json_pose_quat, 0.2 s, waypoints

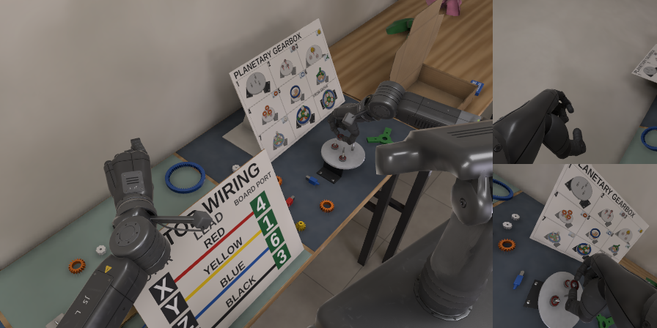R 542 -383 113, 0 0 -100, 100 0 0, 8, tips 18 30 107, 18 62 108, 7 45 63, -11 43 56, -22 42 51. L 518 204 346, 73 -15 -67, -62 27 -74, 19, tips 16 -23 106, 17 -71 108, 6 -43 74, -10 -40 66, -21 -39 60. Base. Camera -81 346 958, 58 -38 -72, -55 -84 0
{"right": {"position": [0.542, -0.383, 0.113], "rotation": [0.001, -0.707, -0.707, 0.001], "gripper": 0.008, "thumb": [0.018, 0.030, 0.107], "index": [0.018, 0.062, 0.108], "middle": [0.007, 0.045, 0.063], "ring": [-0.011, 0.043, 0.056], "little": [-0.022, 0.042, 0.051]}, "left": {"position": [0.518, 0.204, 0.346], "rotation": [0.278, -0.525, 0.747, -0.298], "gripper": 0.019, "thumb": [0.016, -0.023, 0.106], "index": [0.017, -0.071, 0.108], "middle": [0.006, -0.043, 0.074], "ring": [-0.010, -0.040, 0.066], "little": [-0.021, -0.039, 0.060]}, "base": [0.000, 0.000, 0.000]}

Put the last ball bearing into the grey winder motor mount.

{"right": {"position": [0.531, -0.422, 0.104], "rotation": [0.001, -0.707, -0.707, 0.002], "gripper": 0.000, "thumb": [0.018, 0.037, 0.104], "index": [0.020, 0.053, 0.104], "little": [-0.021, 0.041, 0.051]}, "left": {"thumb": [0.017, -0.022, 0.107], "middle": [0.006, -0.043, 0.075]}}
